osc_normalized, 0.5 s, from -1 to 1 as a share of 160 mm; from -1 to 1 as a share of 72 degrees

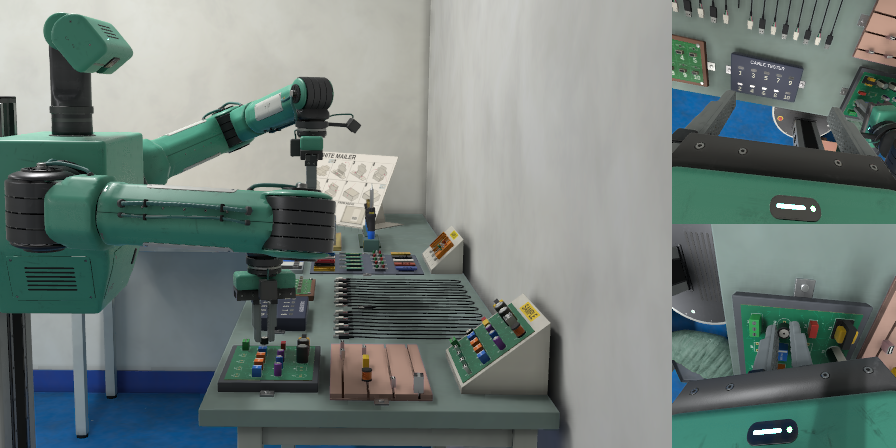R 394 29 48, -1 -1 -100, 97 24 -1, 14. L 482 281 291, 0 0 -100, 0 -100 0, 110. Camera 487 -1586 503, 3 99 -15, 100 -2 1

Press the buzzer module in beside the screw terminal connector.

[0.002, -0.006, -0.042, -0.001, 0.001, -0.020, 1.00, 0.000, 0.000, 0.000, 0.000, 0.000, 0.000, -1.00]
